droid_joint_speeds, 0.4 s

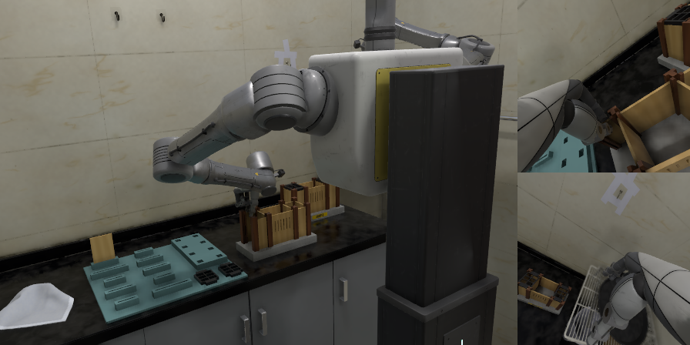R joints 58 88 -33 86 -99 77 -158, 634 -480 532, 0 0 -100, 99 -14 0, 104, tips 9 -10 133, 25 112 135, 7 113 135, -11 113 131. L joints 60 31 -90 100 20 -73 101, 637 20 132, 4 -1 -100, -100 -2 -4, 0, tips 17 -43 133, 18 -57 135, 7 -49 68, -11 -47 60. Torso joints 796. Base. Camera -608 692 647, 84 -48 -25, -51 -86 -5

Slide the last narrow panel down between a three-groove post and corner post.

[0.00, 0.00, 0.00, 0.00, 0.00, 0.00, 0.00, 0.00, 0.000, 0.000, 0.000, 0.000, 0.000, 0.000, 0.000, 0.000, 0.000, 0.000, 0.000, 0.000, 0.00, -0.01, 0.00, -0.01, 0.00, 0.00, 0.00, 1.00, -0.006, 0.066, 0.028, -0.012, -0.065, 0.033, 0.000, 0.000, 0.000, 0.000, 0.000, 0.000, 0.000, 0.000, 0.000, 0.000]
